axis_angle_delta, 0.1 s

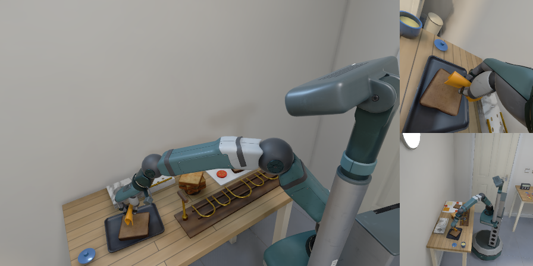R 343 613 69, 7 -3 -100, 34 94 0, 2, tips 15 38 125, 21 56 126, 5 55 125. Camera -306 504 731, 84 -20 -50, -26 -96 -4

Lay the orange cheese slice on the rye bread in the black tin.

position: -1.0 0.6 -0.3; rotation: 0.35 0.10 0.93 0.7; gripper: 0.0; thumb: -0.1 0.2 0.0; index: 0.0 -0.2 -0.1; middle: 0.0 -0.1 -0.1
